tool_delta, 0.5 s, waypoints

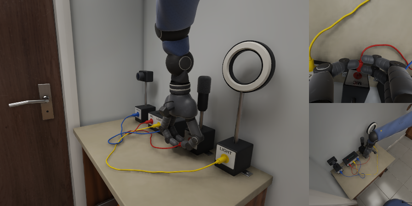R 90 268 533, 8 99 8, -68 -1 74, 4, tips 0 -15 158, 15 11 159, -15 11 160. Base. Camera 304, 0 23 97, 100 -2 0

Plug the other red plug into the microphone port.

R487499501500500500496t500516490i500488493m500485492 B500500500
